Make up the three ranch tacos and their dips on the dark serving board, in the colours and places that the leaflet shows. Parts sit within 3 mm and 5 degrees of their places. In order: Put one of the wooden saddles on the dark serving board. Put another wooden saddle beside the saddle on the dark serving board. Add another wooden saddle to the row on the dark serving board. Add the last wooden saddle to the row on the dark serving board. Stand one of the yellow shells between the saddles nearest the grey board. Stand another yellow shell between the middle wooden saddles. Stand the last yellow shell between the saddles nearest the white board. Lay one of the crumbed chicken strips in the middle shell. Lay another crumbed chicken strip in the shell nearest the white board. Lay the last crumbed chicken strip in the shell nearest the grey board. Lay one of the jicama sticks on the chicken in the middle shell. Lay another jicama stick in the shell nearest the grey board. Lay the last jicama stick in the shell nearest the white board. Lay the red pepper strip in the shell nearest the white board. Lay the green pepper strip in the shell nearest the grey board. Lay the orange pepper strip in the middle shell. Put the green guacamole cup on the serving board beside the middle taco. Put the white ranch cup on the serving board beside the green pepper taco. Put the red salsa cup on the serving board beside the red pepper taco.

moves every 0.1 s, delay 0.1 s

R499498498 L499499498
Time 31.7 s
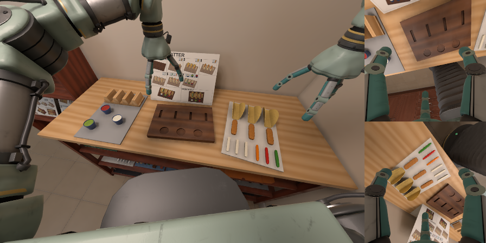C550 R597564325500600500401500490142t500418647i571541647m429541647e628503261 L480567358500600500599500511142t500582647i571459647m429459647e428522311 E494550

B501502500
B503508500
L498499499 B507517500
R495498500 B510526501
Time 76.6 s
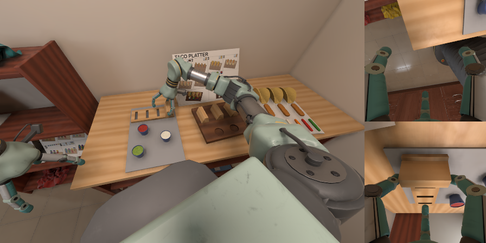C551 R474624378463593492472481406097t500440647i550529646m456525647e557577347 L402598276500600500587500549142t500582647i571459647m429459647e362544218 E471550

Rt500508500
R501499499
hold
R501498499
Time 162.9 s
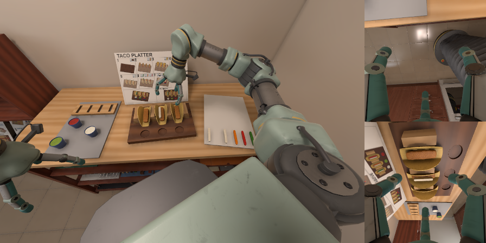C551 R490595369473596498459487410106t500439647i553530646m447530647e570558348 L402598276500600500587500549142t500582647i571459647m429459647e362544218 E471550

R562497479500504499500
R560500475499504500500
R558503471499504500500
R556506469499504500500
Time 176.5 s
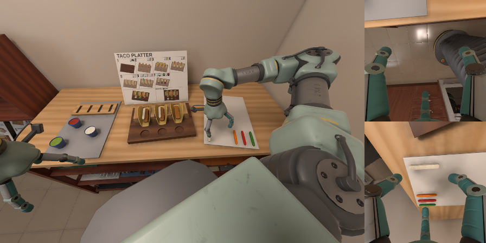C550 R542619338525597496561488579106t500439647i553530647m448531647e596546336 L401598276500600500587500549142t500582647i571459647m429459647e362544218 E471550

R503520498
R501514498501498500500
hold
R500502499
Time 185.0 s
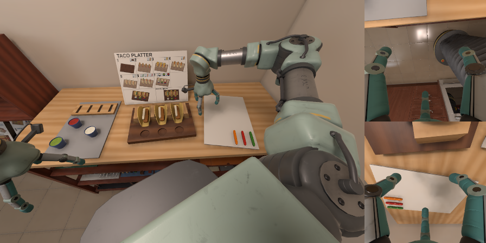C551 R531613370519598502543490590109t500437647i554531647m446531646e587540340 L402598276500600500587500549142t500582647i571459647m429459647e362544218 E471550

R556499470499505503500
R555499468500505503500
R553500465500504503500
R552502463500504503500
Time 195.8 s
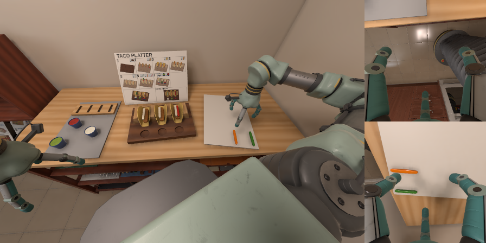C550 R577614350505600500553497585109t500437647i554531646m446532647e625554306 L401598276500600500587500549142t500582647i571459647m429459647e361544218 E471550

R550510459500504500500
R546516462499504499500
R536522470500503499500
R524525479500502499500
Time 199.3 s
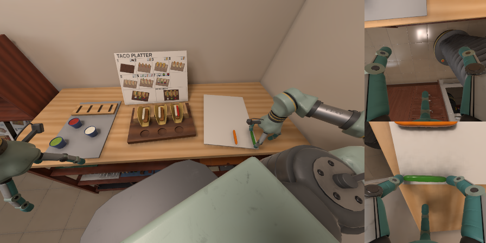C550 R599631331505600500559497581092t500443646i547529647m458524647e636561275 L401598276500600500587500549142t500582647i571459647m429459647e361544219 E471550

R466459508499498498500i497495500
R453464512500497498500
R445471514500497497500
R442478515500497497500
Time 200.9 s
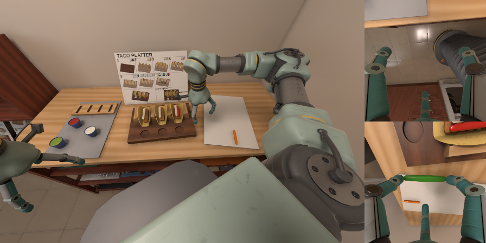C551 R521610352517598499547492588092t500443646i547528647m458524647e581549344 L402598276500600500587500549142t500582647i571459647m429459647e362543218 E471550

R438499515500496498500
R438499515500496498500
R438499515501496498500
R439499515501497498500
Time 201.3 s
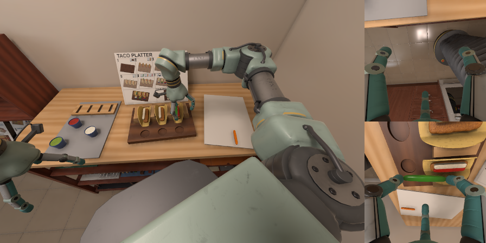C551 R501610357520598500543492590092t500443646i547528647m458524647e556548350 L402598276500600500587500549142t500582647i571459647m429459647e362543218 E471550

R439499515501497498500
R439499515501497499500
R440500515501497499500
R447503514501497499500
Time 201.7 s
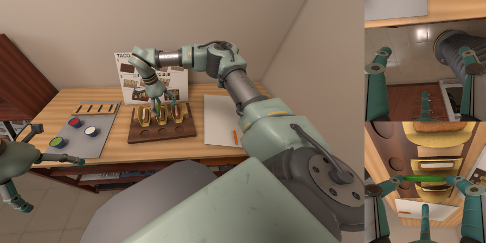C551 R475610364523597501539490592092t500443646i547528647m458524647e530546349 L402598276500600500587500549142t500582647i571459647m429459647e362543218 E471550

R458508511
R475514506
R490518503
R499518501
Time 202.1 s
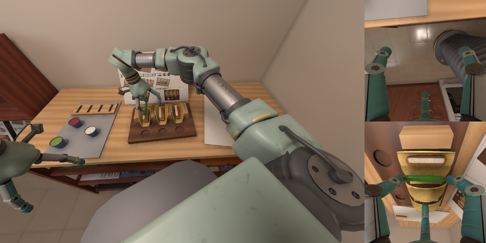C550 R458613368525597501537489592092t500443646i547528647m458524647e510548342 L402598276500600500587500549142t500582647i571459647m429459647e363543218 E471550

R502515499
R502509499
hold
hold
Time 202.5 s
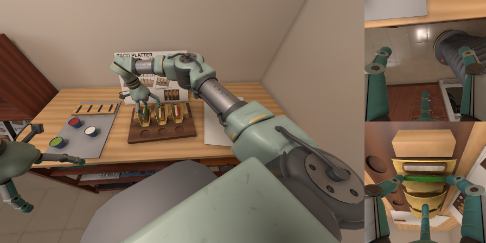C551 R457619368524597502536489592092t500443646i547528647m458524647e508552342 L402598276500600500587500549142t500582647i571459647m429459647e362543218 E471550

R502499499
hold
hold
R502500499i497495500m499500500
R502503499500498500500t500503500i497496500
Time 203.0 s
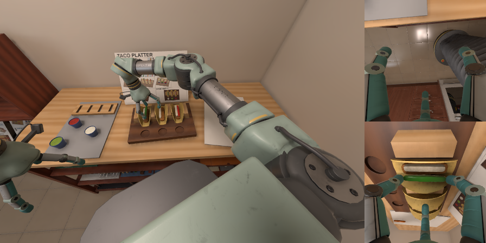C551 R457619369524597502537489592092t500443646i547528647m458524647e509552342 L402598276500600500587500549142t500582647i571459647m429459647e362543218 E471550

R503506499501497500500
R503508499
R503508499i498496500m499501500
R502506499
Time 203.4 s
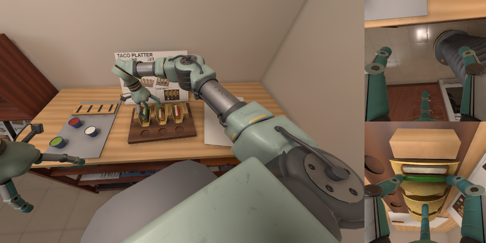C551 R458622369524597503534488593092t500442646i548529647m457524647e509553342 L402598276500600500587500549142t500582647i571459647m429459647e362543218 E471550

R502504499t500502500i499498500
Rt500501500i499500500m500499500
Rt500499500i501501500m499500500
Rt500497500i502501500m498501500
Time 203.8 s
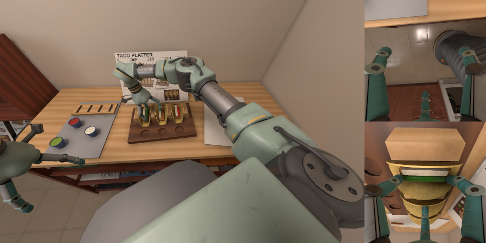C551 R458624368524597503534488593094t500442646i548529647m457525647e509555342 L402598276500600500587500549142t500582647i571459647m429459647e362543218 E471550

Rt500496500i503501500m497502500
Rt500494500i505502500m493505500
Rt500498500i503501500m491505500
Ri502500500m493504500
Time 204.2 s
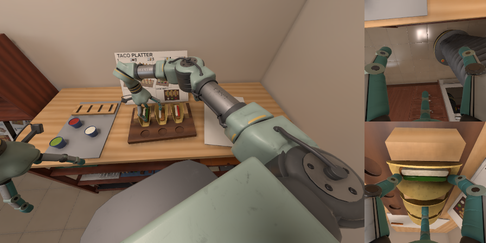C551 R458624368524597503534488593101t500438646i551531647m454527647e509555342 L402598276500600500587500549142t500582647i571459647m429459647e362543218 E471550

Rt500502500
hold
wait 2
R501496499
R501490499
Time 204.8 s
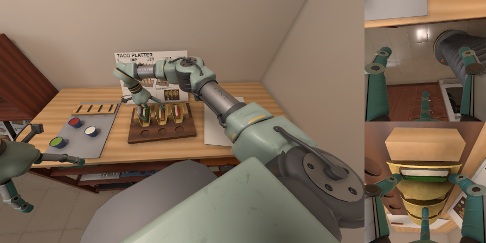C551 R458624369524597503534488593107t500438646i553531647m447530647e509555342 L402598276500600500587500549142t500582647i571459647m429459647e362543218 E471550

R506480498t500499500i501501500m499501500
R516468495500500501500
R530463491499501501500
R546469487499503502500i501500500
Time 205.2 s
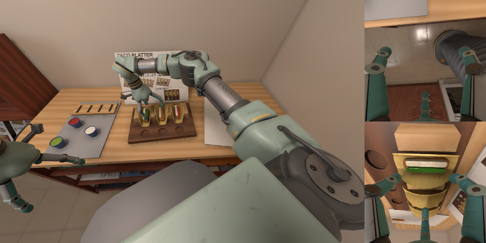C551 R461616368524597504534488593109t500438646i554531647m446531647e512550343 L402598276500600500587500549142t500582647i571459647m429459647e363543218 E471550

R557480484499504502500
R563489483499504503500
R564494482499504503500
R564497481499504503500
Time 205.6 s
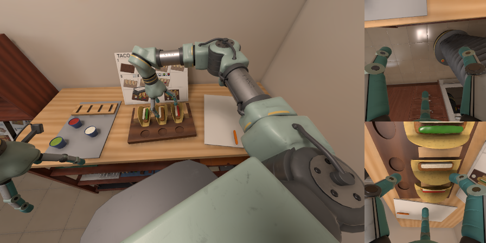C551 R480609362521598502538490592109t500437646i554531647m446531647e534544349 L402598276500600500587500549142t500582647i571459647m429459647e362543218 E471550

R563499481499504502500
R563500481499504502500
R563499482500505502500
R564499482500505503500
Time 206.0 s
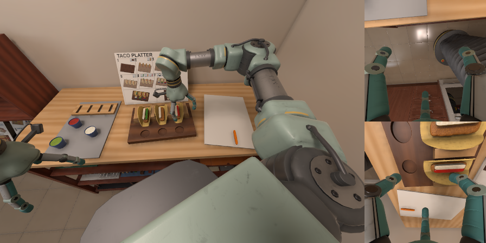C551 R503609356517599501543492590109t500437646i554531647m446531647e560545349 L402598276500600500587500549142t500582647i571459647m429459647e362544218 E471550

R564499481499504503500
R563499481499504502500
R563499481499504502500
R562500481500504502500
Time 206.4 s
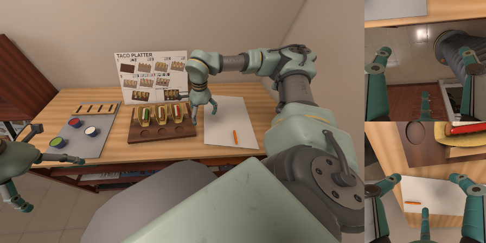C551 R526609349513599500548493587109t500437646i554531647m446531647e585546342 L402598276500600500587500549142t500582647i571459647m429459647e362544218 E471550

R562501481500504502500
R562503481500504502500
R562505482500504502500
R562508482500504503500
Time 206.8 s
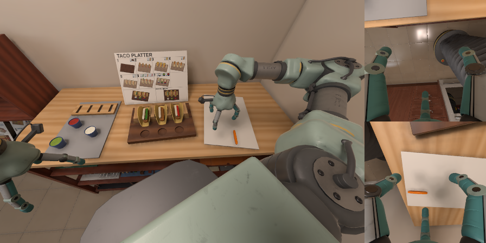C550 R549610343510600500553495585109t500437646i554531647m446531647e608549327 L401598276500600500587500549142t500582647i571459647m429459647e362544218 E471550

R560513482500504503500
R558519482500504502500
R550525484500503501500
R537531488500503501500
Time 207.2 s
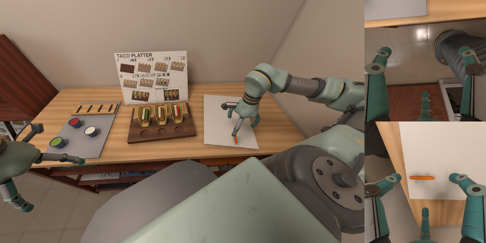C550 R571616337506600499557497582109t500437646i554531647m446531647e626554304 L401598276500600500587500549142t500582647i571459647m429459647e361544219 E471550

R522531492
R510524496
R503515498
R500507499
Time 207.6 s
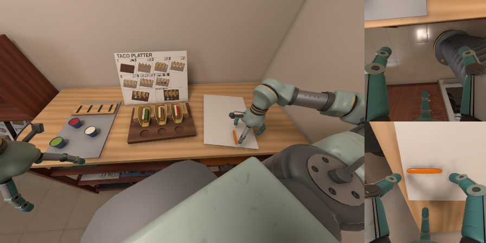C550 R578626334505600499559498581109t500437646i554531647m446531647e631556294 L401598276500600500587500549142t500582647i571459647m429459647e361544219 E471550

hold
hold
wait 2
R500499499t500499500i501501500m499501500
R500503498
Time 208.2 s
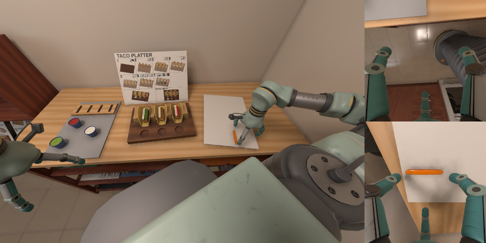C550 R578628334505600499559498581109t500437646i554531647m446531647e631556294 L401598276500600500587500549142t500582647i571459647m429459647e361544219 E471550

R499508497
R498512497m499500500
R498513498
R499511498
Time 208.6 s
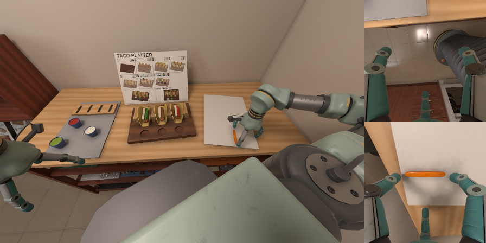C550 R578631334505600499559498581111t500437646i555532647m445532647e631556295 L401598276500600500587500549142t500582647i571459647m429459647e361544219 E471550

R500508498501500501500t500503500i499499500m501499500
R500504498t500511500i491495500m509495500
R500501499t500512500i491494500m510494500
Rt500509500i490494500m510494500
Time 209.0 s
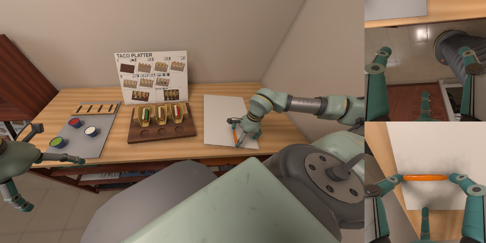C550 R578634334504600500559497581102t500443647i553531647m450529647e631556295 L401598276500600500587500549142t500582647i571459647m429459647e362544219 E471550

Rt500496500i498499500m500500499
Rt500498500i496497500m500501500
Rm499501500
Rt500504500i493496500m504498500
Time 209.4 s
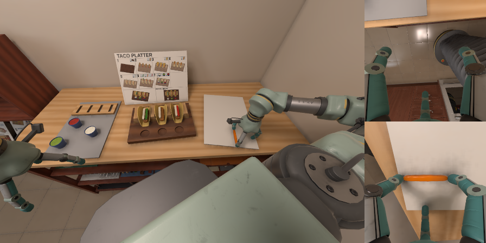C550 R578634334504600500559497581098t500442646i551530646m454527647e631556295 L401598276500600500587500549142t500582647i571459647m429459647e362544219 E471550

Ri493496500
Rt500505500i493495500m504497500
Rt500505500i493495500
Rm502499500
hold
R500496499
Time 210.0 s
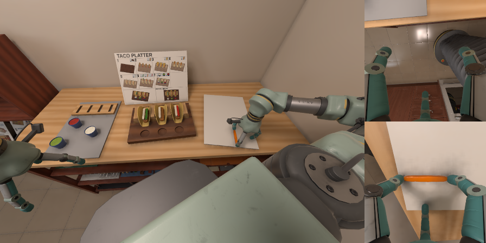C550 R578634334504600500559497581093t500443646i550530646m458524647e631556295 L401598276500600500587500549142t500582647i571459647m429459647e362544219 E471550

R500490499
R499480500i495495501
R496471501500500499500i496495501
R485463505500498498500
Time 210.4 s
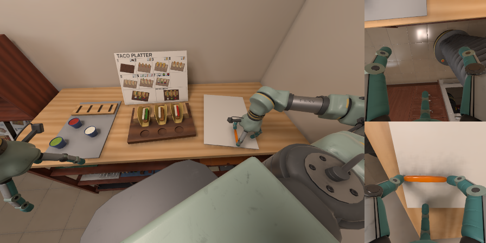C550 R578633334504600500559498581091t500444646i548530646m459524647e631556294 L401598276500600500587500549142t500582647i571459647m429459647e361544219 E471550

R472458509499497497500i497495500
R459461514499496497500
R451468518499496497500
R446476520500496497500
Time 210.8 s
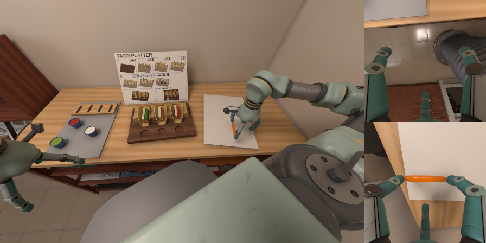C550 R569618337507600499556496582091t500443646i548530647m459524647e627554304 L401598277500600500587500549142t500582647i571459647m429459647e361544219 E471550

R444482520500496496500
R442488520500496496500
R441491521500496497500
R441494521500496497500
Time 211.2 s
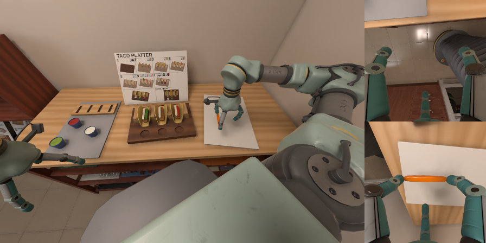C550 R552611344511599499552494585091t500443646i548530647m459524647e610551326 L401598276500600500587500549142t500582647i571459647m429459647e362544218 E471550

R442496521500496497500
R442498521500496497500
R441499521500496497500
R441499521501496497500
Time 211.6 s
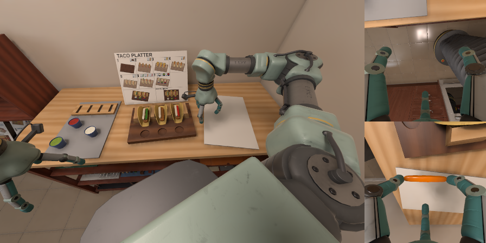C551 R528610353516599499547493588091t500443646i548530647m459524647e588549341 L401598276500600500587500549142t500582647i571459647m429459647e362544218 E471550

R441499521501496497500
R442499521501496498500
R442499521501496498500
R443500521501496497500
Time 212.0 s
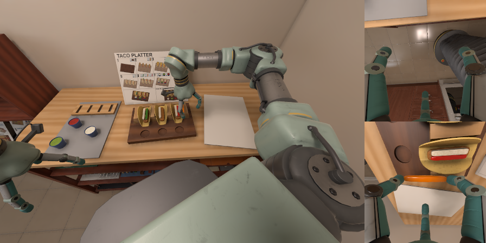C551 R509610360520598500543491590091t500443646i548530647m459524647e564547349 L402598276500600500587500549142t500582647i571459647m429459647e362543218 E471550

R444500520501495497500
R451504517501496498500
R461508514
R478514508501499500500
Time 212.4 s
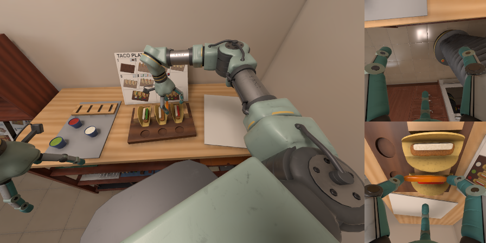C551 R486610369524597502537489592091t500443646i548530647m459524647e540546350 L402598276500600500587500549142t500582647i571459647m429459647e362543218 E471550

R491518503
R500517500
R502515500
R502509500
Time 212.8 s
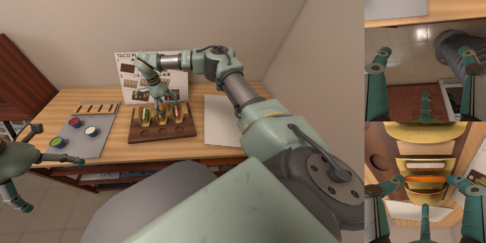C551 R480616371525597502536488592091t500443646i548530647m459524647e533550349 L402598276500600500587500549142t500582647i571459647m429459647e362543218 E471550

hold
hold
hold
hold
